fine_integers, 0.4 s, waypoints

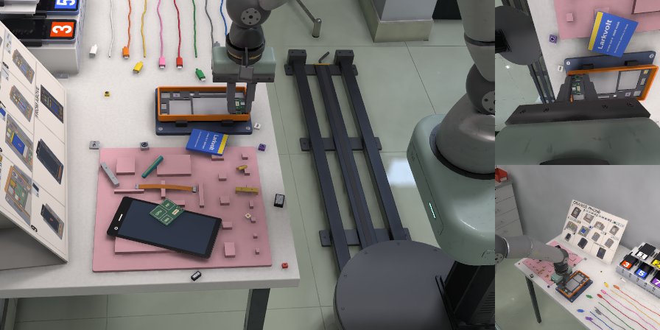R 488 -86 39, 0 0 -100, 100 0 0, 22. Camera 645 898 918, -13 -68 -72, -99 10 8
48814,-8626,3914,22258,22161,-6,2197

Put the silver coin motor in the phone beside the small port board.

48124,-8639,3909,22278,22182,-22,2973
